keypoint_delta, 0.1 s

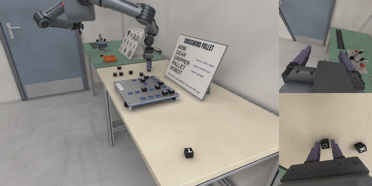R 70 455 1365, 0 100 0, -22 0 -97, 38. L -641 216 1926, -33 42 84, 93 1 36, 94. Base. Camera 1324, -1 45 89, 100 2 0

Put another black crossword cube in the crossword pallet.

R500507499494500480505500525 L500500500
